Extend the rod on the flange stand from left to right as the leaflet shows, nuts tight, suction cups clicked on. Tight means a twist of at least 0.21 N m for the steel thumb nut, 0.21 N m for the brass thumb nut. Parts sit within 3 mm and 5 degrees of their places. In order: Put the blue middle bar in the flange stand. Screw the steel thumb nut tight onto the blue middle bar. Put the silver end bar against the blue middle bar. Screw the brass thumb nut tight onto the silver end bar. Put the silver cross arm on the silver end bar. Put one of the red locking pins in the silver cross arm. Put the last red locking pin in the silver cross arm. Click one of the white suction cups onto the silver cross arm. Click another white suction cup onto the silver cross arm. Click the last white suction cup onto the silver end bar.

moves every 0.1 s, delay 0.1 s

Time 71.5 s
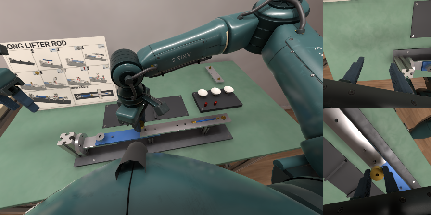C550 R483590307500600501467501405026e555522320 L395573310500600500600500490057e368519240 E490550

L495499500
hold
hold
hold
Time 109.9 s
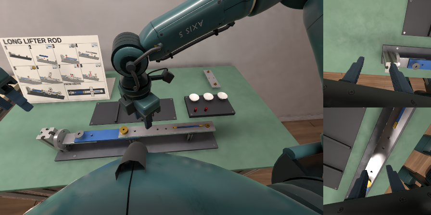C550 R486582306500600501567501425040e555500313 L394573310500600500600500491057e368520240 E490550

B500462521
B499462520
B499462520
B500462520
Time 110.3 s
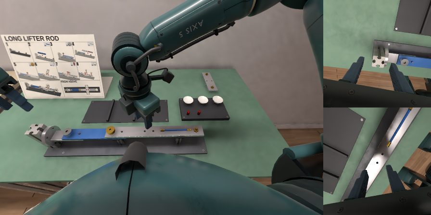C550 R486582306500600501567501425040e555500312 L394573310500600500600500491057e368520240 E490550

B500463520
B500465519
B499468518
B499470516
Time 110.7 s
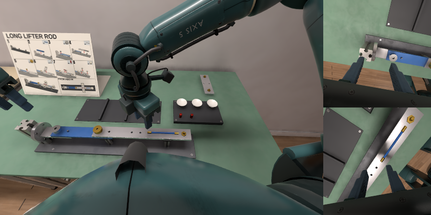C550 R486582306500600501567501426040e555500312 L394573310500600500600500491057e368520240 E490550

B499472515
B500475513
B500479512
B500483510
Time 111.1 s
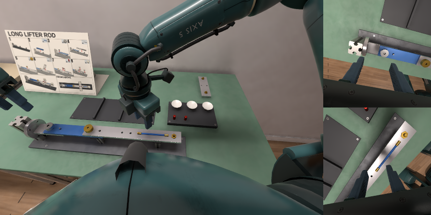C550 R486582306500600501567501426040e555500312 L394573310500600500600500491057e368520240 E490550

B500486508
B500490505
B499494503
hold
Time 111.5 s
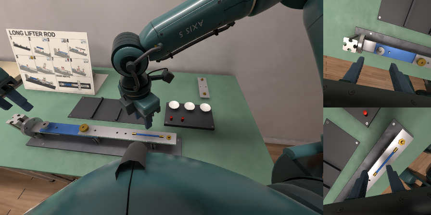C550 R486582306500600501567501426040e555500312 L394573310500600500600500491057e368520239 E490550

hold
hold
hold
hold
